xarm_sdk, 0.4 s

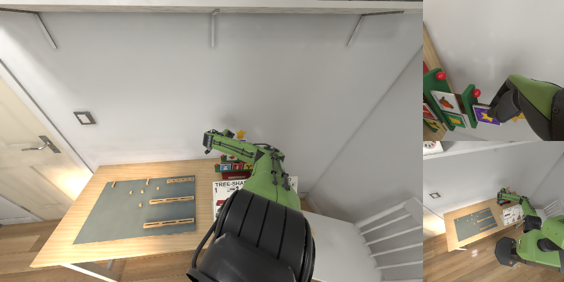R 296 -714 296, -67 -49 -56, 55 -83 6, 0, tips 15 39 124, 17 53 126, 6 45 63, -10 43 55. Base. Head -60 39. Camera 92 -75 832, 39 -68 -63, -87 -50 0
arm.set_servo_cartesian([296.2, -713.7, 296.3, 173.5, 55.8, 27.9])
arm.set_gripper_position(0)
arm.move_thumb(15.4, 38.7, 124.4)
arm.move_index(16.9, 52.7, 125.7)
arm.move_middle(6.2, 44.9, 62.7)
arm.move_ring(-9.9, 42.8, 55.5)
base.move(0.0, 0.0, 0.0)
head.move(-60.3, 38.8)

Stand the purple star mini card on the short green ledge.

arm.set_servo_cartesian([296.8, -713.4, 293.5, 174.4, 55.8, 28.7])
arm.move_thumb(17.6, 48.5, 121.4)
arm.move_index(18.0, 41.6, 122.1)
arm.move_middle(6.2, 45.0, 62.7)
arm.move_ring(-9.9, 42.8, 55.4)
head.move(-60.2, 38.8)
